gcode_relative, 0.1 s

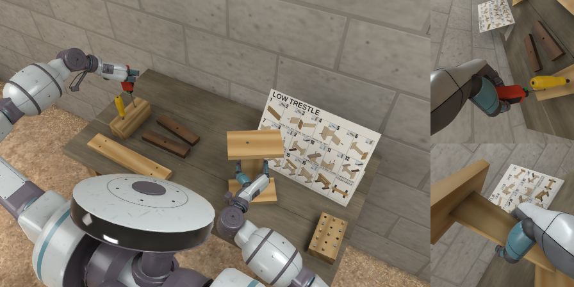R 663 55 152, 75 66 -1, 66 -75 -1, 25, tips 21 29 150, 30 81 151, 7 66 151. L 729 659 251, 65 27 -71, -35 94 4, 35, tips 23 -28 153, 29 -84 154, 7 -82 154. Base. Camera -73 -300 1222, 53 36 -77, 51 -86 -4

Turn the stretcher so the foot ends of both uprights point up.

T1 G91 G1 X0.0 Y0.0 Z0.0 A0.0 B0.0 C0.0 S9.9
T2 G91 G1 X-0.3 Y-0.3 Z-2.1 A0.0 B0.0 C0.0 S19.8
